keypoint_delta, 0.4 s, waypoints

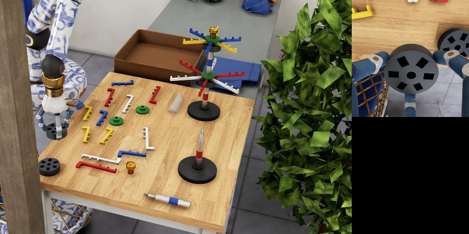R -348 1028 1446, -1 100 0, -64 0 -77, 69, tips 0 -41 147, 38 22 147, -38 21 148. Base. Camera 1132, 4 55 84, 100 -7 0

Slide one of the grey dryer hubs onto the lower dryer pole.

R500500500490500489509500511t500506499i493496499m508496499 B530500500
